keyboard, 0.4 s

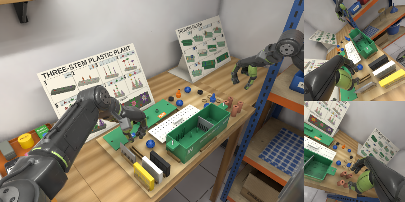R 352 431 697, 0 100 0, -54 0 84, 32, tips 15 23 125, 24 71 125, 6 70 126, -10 40 66, -22 39 59. L -53 500 477, 2 100 1, -73 2 -68, 15, tips 15 -32 124, 24 -62 125, 6 -62 125, -10 -40 66, -21 -39 60. Base. Camera 614, 0 60 80, 100 0 0

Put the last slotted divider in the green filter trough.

L> a25 f13 s12
